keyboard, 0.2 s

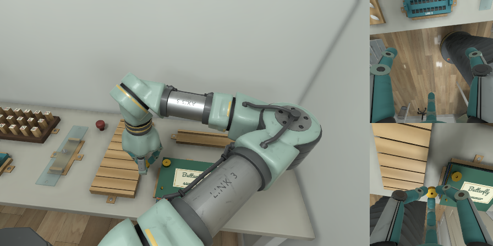R -86 495 325, -1 100 0, 91 1 -42, 18, tips 0 -17 146, 16 9 147, -14 8 146. L -680 265 175, 0 100 0, 95 0 33, 142, tips 0 82 147, 71 -41 147, -71 -41 147. Base. Camera 595, 4 71 70, 100 -5 0

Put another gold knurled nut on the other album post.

R> d28 f1 s30 q7 x15
